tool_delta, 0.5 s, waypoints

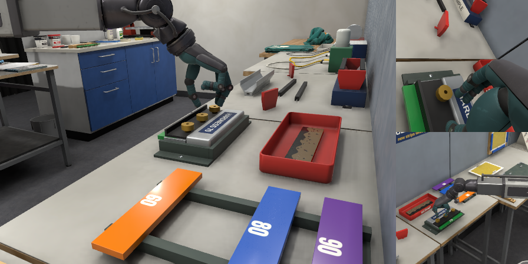R 18 185 701, -1 100 -2, 97 2 24, 36, tips 15 22 122, 24 73 123, 7 73 123, -9 31 78, -18 32 69. Base. Camera 262, -1 35 94, 100 4 0

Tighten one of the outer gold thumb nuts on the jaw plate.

R517516500498500375500t500500500i500500500r500500500l500500501 B500500500
